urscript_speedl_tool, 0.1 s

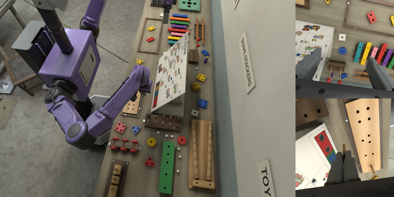R -15 810 501, 6 98 19, -97 1 26, 7. L 113 647 918, 0 100 0, 14 0 99, 94. Base. Camera 950, 1 87 50, 100 -1 0

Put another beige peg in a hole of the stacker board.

speedl(in_tool([-0.163, 0.179, 0.080, 0.08, -0.02, 0.28]), a=5) # right
rq_move(255) # right
speedl(in_tool([0.000, 0.000, 0.000, 0.00, 0.00, 0.00]), a=5) # left
rq_move(0) # left
set_base([0.000, 0.000, 0.00])
